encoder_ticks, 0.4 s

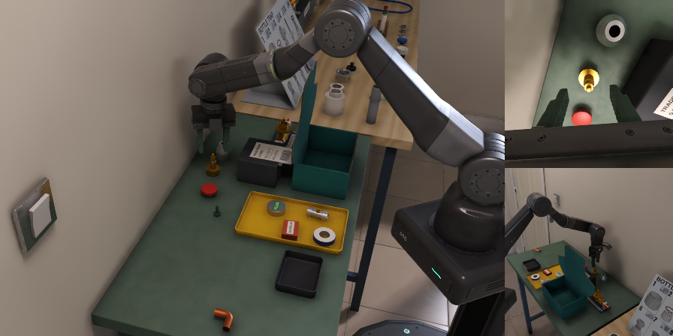R joints 41 61 52 0 67 59, 518 -486 88, 0 0 -100, -98 18 0, 56. Torso joints 524. Base. Camera 902 676 887, -32 -75 -58, -93 37 4
2515,2738,2644,2047,2808,2721,56,524,0,0,2048

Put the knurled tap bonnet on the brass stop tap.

2515,2779,2655,2047,2756,2721,56,524,0,0,2048
